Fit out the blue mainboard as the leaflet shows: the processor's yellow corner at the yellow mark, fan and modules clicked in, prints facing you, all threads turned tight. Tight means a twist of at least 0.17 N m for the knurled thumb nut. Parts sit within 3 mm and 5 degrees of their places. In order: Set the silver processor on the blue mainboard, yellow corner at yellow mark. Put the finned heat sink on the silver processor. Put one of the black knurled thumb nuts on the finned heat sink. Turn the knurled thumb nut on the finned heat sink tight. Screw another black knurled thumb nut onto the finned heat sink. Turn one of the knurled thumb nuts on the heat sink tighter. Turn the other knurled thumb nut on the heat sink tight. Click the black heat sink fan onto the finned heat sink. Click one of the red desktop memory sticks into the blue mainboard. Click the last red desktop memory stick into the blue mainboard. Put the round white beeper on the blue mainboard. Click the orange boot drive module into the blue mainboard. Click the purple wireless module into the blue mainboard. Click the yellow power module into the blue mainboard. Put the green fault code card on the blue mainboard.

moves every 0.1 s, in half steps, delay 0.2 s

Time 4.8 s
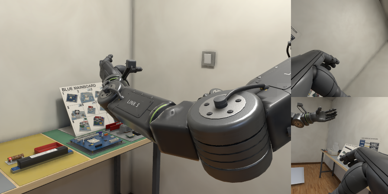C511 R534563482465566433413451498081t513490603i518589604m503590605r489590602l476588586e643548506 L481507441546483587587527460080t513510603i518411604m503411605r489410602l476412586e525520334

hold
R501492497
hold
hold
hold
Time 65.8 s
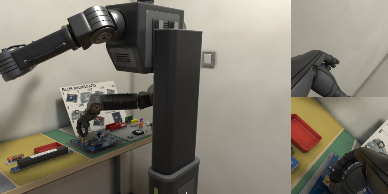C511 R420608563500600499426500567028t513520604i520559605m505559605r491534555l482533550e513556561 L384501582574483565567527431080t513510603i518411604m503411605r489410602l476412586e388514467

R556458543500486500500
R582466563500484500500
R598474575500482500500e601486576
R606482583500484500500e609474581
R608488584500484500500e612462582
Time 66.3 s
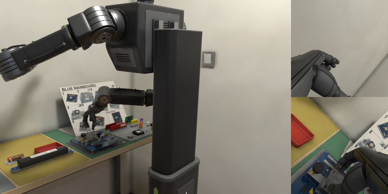C511 R431600572500600500420500560033t513517604i520562605m505562605r491534555l482533550e526556570 L384501582574483565567527431080t513510603i518411604m503411605r489410602l476412586e388514467

R609492586500484500500e610452579
R610496583500484500500e609442575
R608498584500484500500e605432572
R608500584500484500500e599422568
R608502584500486500500e591412565
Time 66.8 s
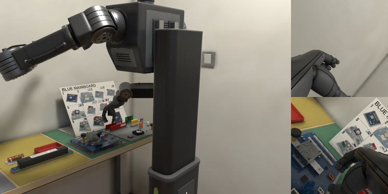C511 R454598590499600500413500550033t513517604i520562605m505562605r491534555l482533550e550546587 L384501582574483565567527431080t513510603i518411604m503411605r489410602l476412586e388514467

R609504586500486500500
R608506584500486500500
R608508584500484500500
R607512582500484500500
R606514583502484499500
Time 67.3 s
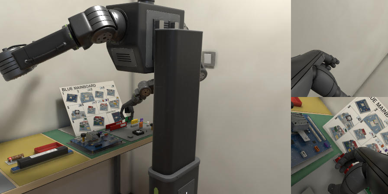C511 R477600608499600500408499540033t513517604i520562605m505562605r491534555l482533550e568526599 L385501582574483565567527431080t513510603i518411604m503411605r489410602l476412586e388514467

R606518583502484499500
R602520580500486500500
R588520568500488500500
R571522554500490500500
R558522543500490500500
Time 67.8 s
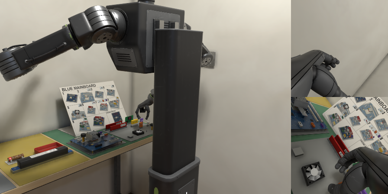C511 R498604625499600499404499529033t513517604i520562605m505562605r491534555l482533550e572508607 L385501582574483565567527431080t513510603i518411604m503411605r489410602l476412586e388514467

R549524538502490499500
R542528532502490499500
R534528522501492497500
R520520511
hold
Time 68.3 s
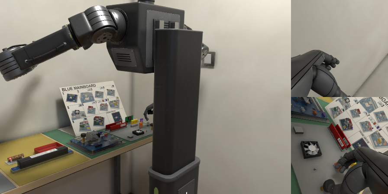C511 R508610634499600500403499522033t513517604i520562605m505562605r491534555l482533550e566503613 L385501582574483565567527431080t513510603i518411604m503411605r489410602l476412586e388514467

hold
hold
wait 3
R500500496
R499500492
hold
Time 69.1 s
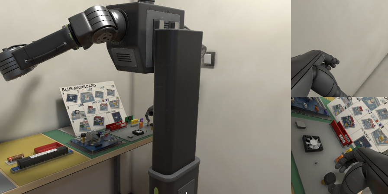C511 R509611634500600500402500522033t513517604i520562605m505562605r491534555l482533550e565503614 L385501582574483565567527431080t513510603i518411604m503411605r489410602l476412586e388514467

R498498494
hold
hold
R501510497
R499522498501498502500
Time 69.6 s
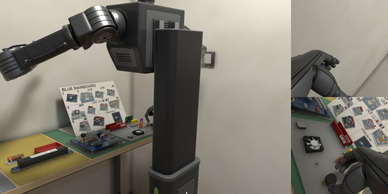C511 R509611634500600500402500522033t513517604i520562605m505562605r491534555l482533550e565503614 L385501582574483565567527431080t513510603i518411604m503411605r489410602l476412586e388514467

R499528498
R501526497
R501518497
hold
hold
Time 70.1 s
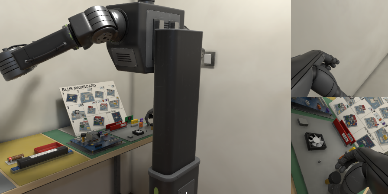C511 R509616634499600500402499521033t513517604i520562605m505562605r491534555l482533550e563507614 L385501582574483565567527431080t513510603i518411604m503411605r489410602l476412586e388514467

Rt500503500i500498500m500497500
Rt500505500i500495500m500495500
hold
Rt500504500i500495500m500495500
Rt500504500i500495500m500495500
Ri500495500m500495500
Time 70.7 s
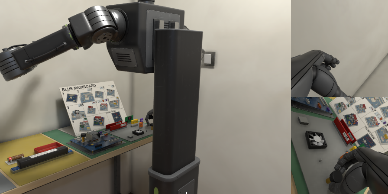C511 R509616634499600500402499521024t513521604i520558605m505557605r491534555l482533550e563508614 L385501582574483565567527431080t513510603i518411604m503411605r489410602l476412586e388514467

Rt500499500i500495500m500501500
Rt500505499i500499499m500498499
Rt501511497i500497499m500496498r500500498l500500498
hold
Rt501509498i499496499r500500497
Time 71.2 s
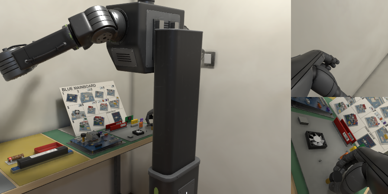C511 R509616634499600500402499521021t513522605i520554605m505555605r491534555l482533550e563508614 L385501582574483565567527431080t513510603i518411604m503411605r489410602l476412586e388514467

Rt500509498i499495498m500494498l501500498
Rr500500498
Rt500510498i499495499r500500498l501500498
hold
Rt501511497r500500498l500500498
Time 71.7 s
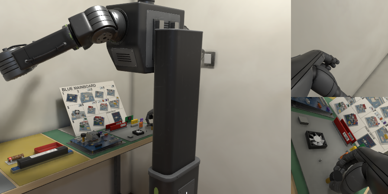C511 R509617634499600500402499521019t513523604i520554605m505555605r492534552l483533547e563508614 L385501582574483565567527431080t513510603i518411604m503411605r489410602l476412586e388514467

Rr500500498
R498486496t501512497r500500498l500500498
R495466493500496500500i499494498r500501498
R476446480500490500500l500501499
R448432461500484500500m500494498l500501499
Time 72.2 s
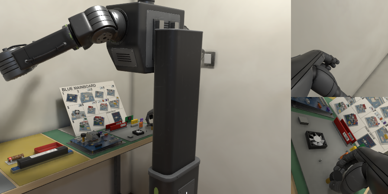C511 R508616634499600500402499521019t513523604i520554605m505555605r492534549l482533544e564506614 L385501582574483565567527431080t513510603i518411604m503411605r489410602l476412586e388514467

R420434441500480500500t501513496m500493497r500501499
R401442427498478501500l500501499
R393454418498476501500
R387462416498476501500m499493498r499501499
R387470414500476500500
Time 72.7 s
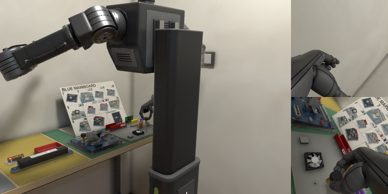C511 R495603625499600500400499508019t513523604i520554605m506554605r492535548l482535543e562501617 L385501582574483565567527431080t513510603i518411604m503411605r489410602l476412586e388514467

R385476415501476502500
R387482414501476502500
R385486415501478502500
R385490415500478500500
R385496415500476500500
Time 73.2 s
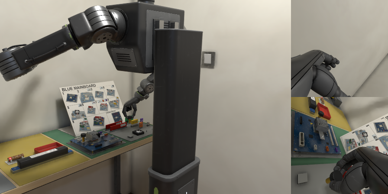C511 R470598607499600500400499491019t513523604i520554605m505554605r491536547l482535543e548507620 L385501582574483565567527431080t513510603i518411604m503411605r489410602l476412586e388514467

R385504417500476500500
R391514419498474501500
R410522432501478502500
R438532453501482502500
R467530473501488502500
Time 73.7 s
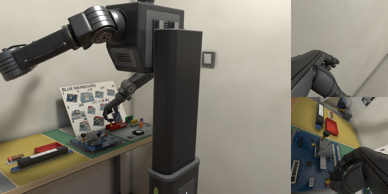C511 R446599590500600499404499473019t513523604i520554605m505554605r491536547l482535543e525515620 L384501582574483565567527431080t513510603i518411604m503411605r489410602l476412586e388514467

R486520488
hold
hold
hold
hold
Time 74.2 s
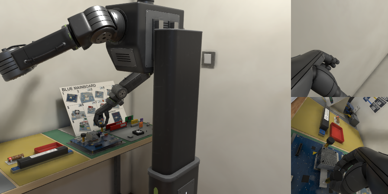C511 R440604586499600499406499467019t513523604i520554605m505554605r491536547l482535543e518517618 L384501582574483565567527431080t513510603i518411604m503411605r489410602l476412586e388514467

hold
hold
R504498500
hold
hold
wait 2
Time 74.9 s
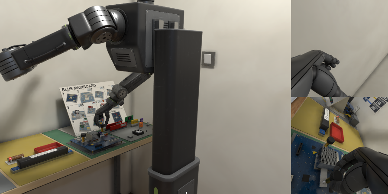C511 R440604586499600499406499467019t513523604i520554605m505554605r491536547l482535543e518517618 L384501582574483565567527431080t513510603i518411604m503411605r489410602l476412586e388514467

R503500497501500502500
R504504494503500503500
R503508492504500505500
R504508494
R503510497
R502510499
R501510497
